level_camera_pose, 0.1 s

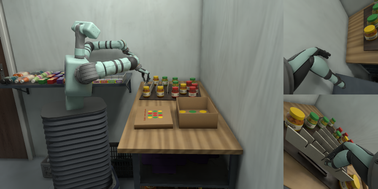R 16 455 1745, 3 100 0, 98 -3 -18, 0, tips 12 32 105, 17 44 106, 3 45 105. L -102 353 2032, 0 100 0, -77 0 -63, 81, tips 13 10 103, 18 -89 104, 3 -90 105. Base. Camera 546, -1 31 95, 100 4 0
R504614686503600500598497482000t500500500i500500500m500500500 L474588758500600500423500437081t500500500i500500500m500500500 B500500500

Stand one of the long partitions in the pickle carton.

R504603686503600500598497482000t500504499i500496499m500499499
